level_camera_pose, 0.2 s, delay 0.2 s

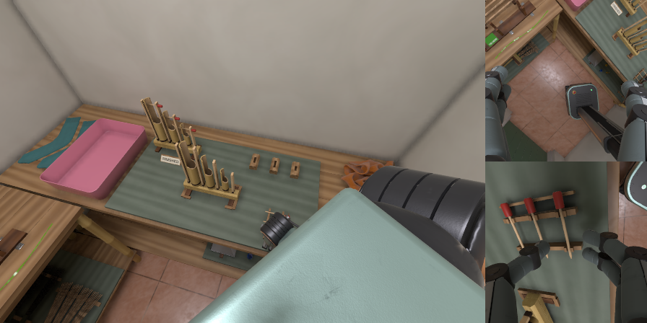R 112 801 290, 7 95 29, -39 29 -87, 37, tips 0 -28 146, 12 27 147, -12 27 146. L -520 157 -54, -9 90 43, 87 -14 47, 126, tips 0 75 145, 12 -74 147, -12 -74 147. Base. Head -38 52. Camera 877, 0 78 62, 100 0 0
R528700323507595529461529413037t500500500i500500500m500500500 L370539236491590543587486547126t500500500i500500500m500500500 B500500500 E500500

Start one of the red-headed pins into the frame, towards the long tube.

R529701322510593536476537410037
